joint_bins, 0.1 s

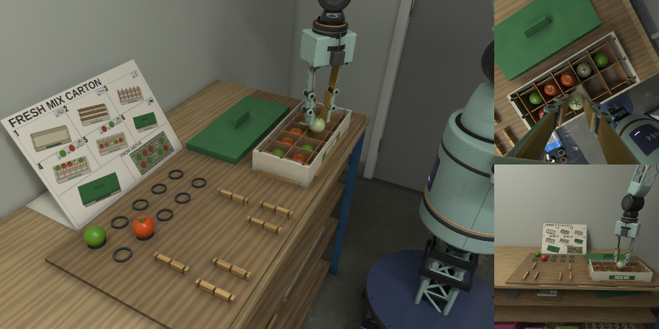R joints -20 21 139 2 19 56, 480 171 137, 1 2 -100, -62 -78 -2, 40. Torso joints 147. Base. Camera 161 1184 695, 39 -72 -58, -88 -48 1

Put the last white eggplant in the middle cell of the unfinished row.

128 131 130 128 123 127 51 128 128 128 128
